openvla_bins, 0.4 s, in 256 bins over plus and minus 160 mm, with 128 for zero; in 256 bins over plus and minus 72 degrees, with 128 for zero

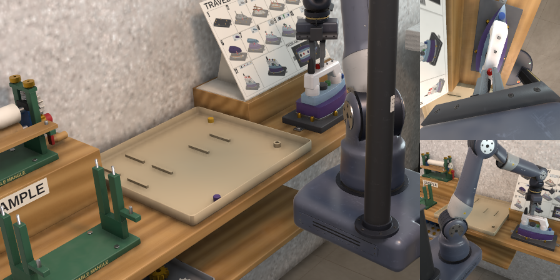R 300 -216 1950, 8 90 44, 97 2 -22, 12. Base. Camera 850, -8 -90 -44

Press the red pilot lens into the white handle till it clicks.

130 128 128 128 128 128 0 128 128 128
